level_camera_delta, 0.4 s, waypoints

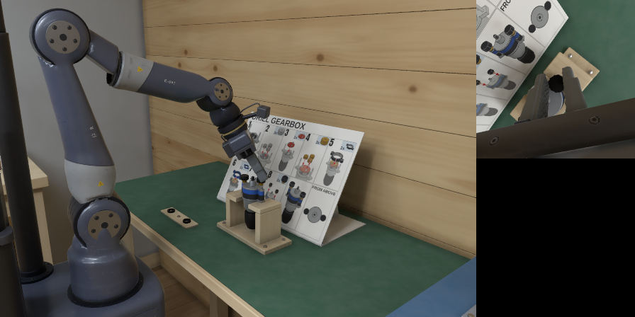R 55 316 953, 50 87 2, 3 0 -100, 19. Base. Camera 492, 0 28 96, 100 1 0

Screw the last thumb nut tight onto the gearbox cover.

R502502500500500500481 B500500500
